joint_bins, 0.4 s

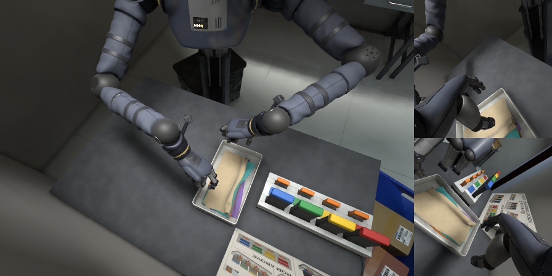R joints 56 24 -65 89 -125 58 162, 592 -14 173, 25 -9 -96, 35 94 0, 67, tips 15 6 124, 24 89 126, 7 88 126, -10 40 66, -21 39 60. L joints 68 47 -84 103 106 -64 -67, 431 112 174, 4 -1 -100, 40 91 0, 66, tips 15 -6 125, 24 -89 126, 7 -86 126, -10 -40 66, -22 -39 59. Torso joints 795. Base. Camera 820 69 891, -47 -8 -88, -6 100 -6

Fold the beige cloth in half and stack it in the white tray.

119 171 139 179 148 136 121 255 128 121 127 128 134 127 128 134 128 128 128 128 128 128 128 132 141 132 156 122 133 143 255 128 136 127 128 122 127 128 120 127 128 128 128 128 128 128 128 128 128 128
